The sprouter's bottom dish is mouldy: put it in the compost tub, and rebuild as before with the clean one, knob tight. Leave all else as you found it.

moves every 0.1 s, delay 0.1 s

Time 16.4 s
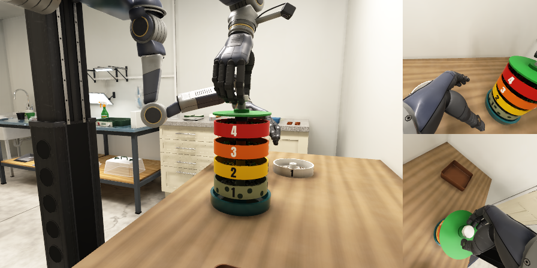C509 R523501394511598519453522414038t515520625i521574626m504573625r488574622l472575609e480429353 L539532434474571434407500537096t515512623i521394624m504394625r487393622l472396602e454518476

hold
Rt500505500i500495500m500496500r500495500l501496500
Ri500494500m500495500l501495500
Rt500505500i500494500m500495500r500495500
Rt500505500i500494500m500495500r500495500l500495500
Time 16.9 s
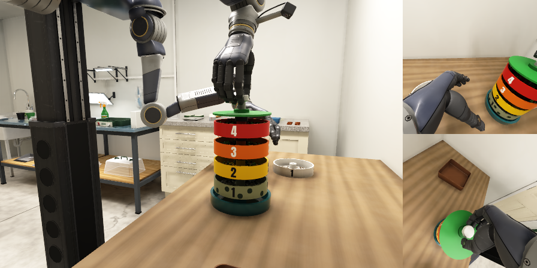C509 R523501394511598519452522415032t515524625i521570626m504570625r488570622l473572609e480429354 L538532434474571434407500537096t515512623i521394624m504394625r487393622l472396602e454518476

Rt500505500i500499500m500495500r500495500l500495500
Rt500505499i500496499m500499500r500494500l500494500
Rt501516495i499490497m500496498
Rt502526490i499484495m500493497
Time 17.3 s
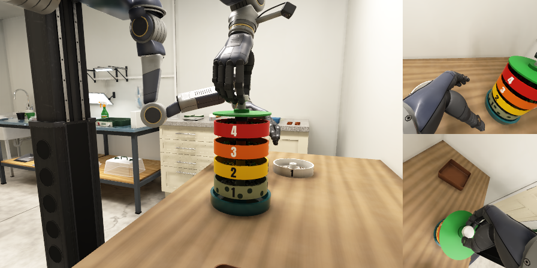C509 R523501394511598519452522415027t515526625i521568626m504568626r488564622l473566609e480429353 L538532434474571434407500537096t515512623i521394624m504394625r487393622l472396602e454518476

R499499500500498500500t502526491
R499499500500488500500t502526491i499483495m501491497r500499500l500498500
R499499500501475500500i499482495e497493496
R500499500501461500500t502528489i499481494l500499500
